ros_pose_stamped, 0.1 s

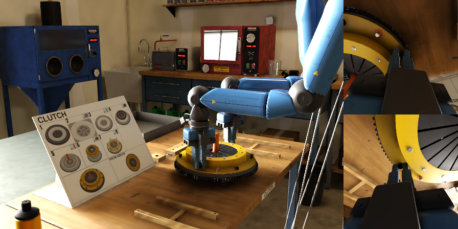R 336 -186 902, 0 0 -100, 86 51 0, 11. L 466 44 904, 0 0 -100, 93 37 0, 11. Base. Camera 516 1194 1343, 3 -97 -23, -100 -3 -1
right_pose: {position: {x: 0.3364, y: -0.1861, z: 0.9022}, orientation: {x: -0.495, y: -0.869, z: 0.000, w: 0.000}}
right_gripper: {position: 0.0106}
left_pose: {position: {x: 0.4655, y: 0.0442, z: 0.9036}, orientation: {x: 0.560, y: 0.828, z: 0.001, w: 0.002}}
left_gripper: {position: 0.0105}
base: {forward: 0.0000, left: 0.0000, turn_left: 0.000}

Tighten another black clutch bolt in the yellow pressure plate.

right_pose: {position: {x: 0.3328, y: -0.1872, z: 0.9010}, orientation: {x: -0.702, y: -0.713, z: 0.000, w: 0.000}}
right_gripper: {position: 0.0000}
left_pose: {position: {x: 0.4698, y: 0.0452, z: 0.9033}, orientation: {x: 0.750, y: 0.661, z: 0.000, w: 0.002}}
left_gripper: {position: 0.0000}
